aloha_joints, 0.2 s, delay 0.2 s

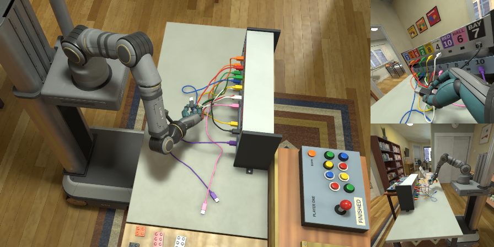R joints 22 57 -23 99 -93 -93 102, 430 -75 138, -13 92 -37, 99 14 0, 4, tips 13 27 104, 13 51 105, 5 37 55. Torso joints 583. Base. Camera 491 -824 1262, -6 51 -86, 99 12 0
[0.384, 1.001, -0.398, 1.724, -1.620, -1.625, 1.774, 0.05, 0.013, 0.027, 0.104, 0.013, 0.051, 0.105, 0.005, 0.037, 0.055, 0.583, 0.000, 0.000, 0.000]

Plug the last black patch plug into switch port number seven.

[0.320, 0.762, -0.372, 2.080, -1.212, -1.314, 1.714, 0.00, 0.014, 0.032, 0.103, 0.014, 0.045, 0.103, 0.005, 0.037, 0.056, 0.583, 0.000, 0.000, 0.000]
